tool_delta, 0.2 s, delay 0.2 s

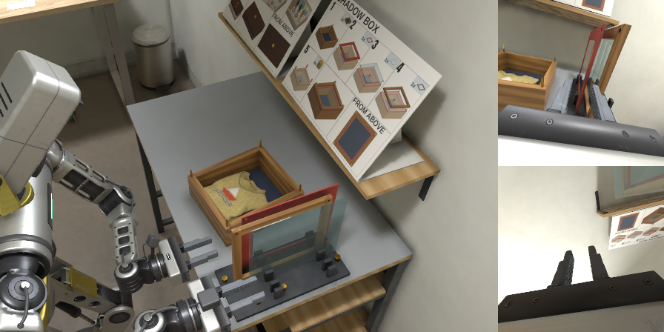R 14 834 469, 91 0 41, -41 0 91, 27. L -96 1000 680, 91 0 41, 41 -1 -91, 34. Base. Camera 1945, 0 72 70, 100 0 0

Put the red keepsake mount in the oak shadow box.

R500500500 L488543511500499500500 B500500500
